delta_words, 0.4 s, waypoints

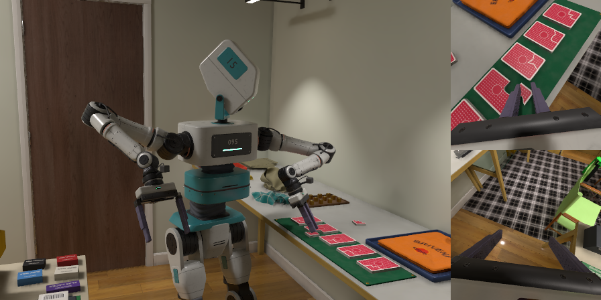R -175 499 1283, 33 82 -47, -82 1 -57, 128. L 391 620 1694, 45 87 -21, -42 0 -91, 28. Base. Camera 664, 0 17 99, 100 -2 0

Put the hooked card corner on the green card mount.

R right 0 L left 3 near 4 cw 17 B500500500
